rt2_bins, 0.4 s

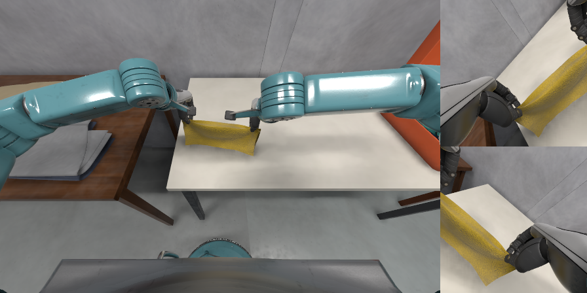R 495 -106 145, 3 0 -100, 99 -17 3, 0, tips 18 42 123, 22 58 125, 5 55 124. L 532 109 145, 3 -1 -100, -99 17 -3, 1, tips 17 -42 122, 21 -59 125, 3 -57 124. Base. Head 0 54. Camera 174 0 492, 58 0 -81, 0 -100 0

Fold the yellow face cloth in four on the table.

0 119 128 125 127 127 118 255 128 128 128 128 128 128 128 128 128 127 126 124 128 128 118 255 128 128 128 128 128 128 128 128 128 128 128 128 128 128
